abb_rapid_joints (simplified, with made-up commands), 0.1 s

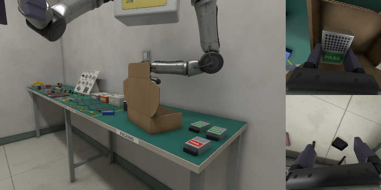R joints 47 14 -37 84 39 -115 38, 579 -132 398, 0 0 -100, 0 100 0, 94. L joints -5 16 -93 107 -6 -91 47, -12 -15 124, 0 0 -100, 71 70 0, 56. Torso joints 672. Base. Camera 838 205 292, -95 -26 -16, -27 96 0
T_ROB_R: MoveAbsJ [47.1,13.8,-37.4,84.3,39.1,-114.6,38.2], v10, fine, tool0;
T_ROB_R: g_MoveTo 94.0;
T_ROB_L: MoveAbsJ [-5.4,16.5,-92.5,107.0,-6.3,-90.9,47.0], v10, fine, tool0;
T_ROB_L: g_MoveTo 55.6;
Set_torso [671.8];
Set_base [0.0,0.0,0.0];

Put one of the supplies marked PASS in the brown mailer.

T_ROB_L: MoveAbsJ [-5.5,15.8,-92.4,105.0,-6.0,-89.5,46.8], v80, fine, tool0;
T_ROB_L: g_MoveTo 44.0;
Set_base [-0.1,0.0,0.0];
